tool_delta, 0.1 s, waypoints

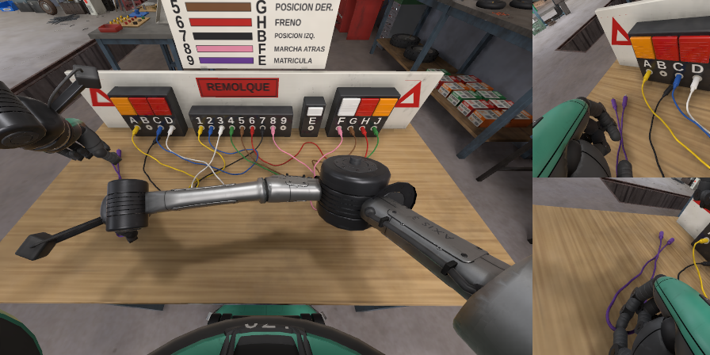R -316 424 167, -18 97 -17, -69 0 72, 0, tips 18 38 107, 20 51 108, 6 43 65, -10 40 58, -21 41 52. L -350 312 307, 16 97 19, 77 0 -64, 13, tips 17 -27 106, 18 -67 108, 6 -44 74, -10 -41 66, -22 -39 59. Base. Head 0 46. Camera 451, 0 79 61, 100 0 0

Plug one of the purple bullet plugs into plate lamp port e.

R518444452502500494500t501516490i502486489m500500500r500502498l500500499 L500500500500500500501t500501501i500500501m500500500r500500500l500500500 B500500500 E502498
